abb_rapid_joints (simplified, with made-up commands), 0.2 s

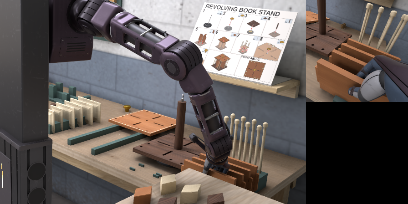R joints 52 74 -121 67 28 38 74, 328 -421 92, -8 42 -91, 98 19 0, 6, tips 12 29 104, 14 47 105, 3 48 105, -12 47 103, -24 47 92. Torso joints 790. Base. Camera -686 -1316 696, 63 73 -27, 77 -64 6
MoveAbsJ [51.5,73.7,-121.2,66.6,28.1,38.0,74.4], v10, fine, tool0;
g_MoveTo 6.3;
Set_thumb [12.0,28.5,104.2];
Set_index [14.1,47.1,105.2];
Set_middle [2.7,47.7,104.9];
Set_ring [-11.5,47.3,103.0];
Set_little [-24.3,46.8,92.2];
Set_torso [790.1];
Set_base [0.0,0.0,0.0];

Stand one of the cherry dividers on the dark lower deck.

MoveAbsJ [57.9,80.3,-122.0,75.5,21.7,34.0,77.6], v200, fine, tool0;
g_MoveTo 0.0;
Set_thumb [16.7,58.7,88.7];
Set_index [16.2,31.0,98.4];
Set_middle [3.4,40.7,101.3];
Set_ring [-10.2,40.1,100.1];
Set_little [-22.1,43.6,91.2];
Set_base [0.1,-0.1,0.0];
